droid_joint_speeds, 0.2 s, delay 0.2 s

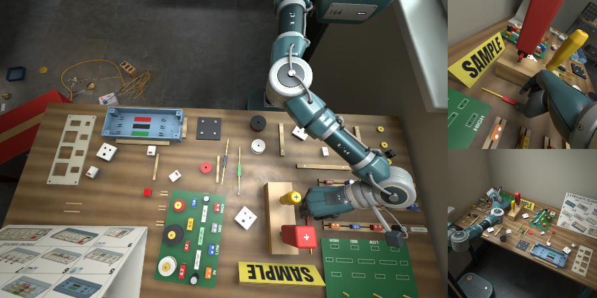R joints 78 6 -83 54 41 -105 138, 694 -67 46, 26 0 -97, 0 -100 0, 11, tips 15 28 125, 15 65 125, 7 43 74, -10 40 66, -21 39 60. Torso joints 642. Base. Camera 715 -321 667, -33 -1 -95, -6 100 1

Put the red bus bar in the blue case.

[0.01, -0.27, -0.01, -0.55, -0.05, 0.23, -0.18, 0.89, 0.000, 0.000, 0.000, 0.000, 0.000, 0.000, 0.000, 0.000, 0.000, 0.000, 0.000, 0.000, 0.000, 0.000, 0.000, 0.000, 0.000, 0.000, 0.00]
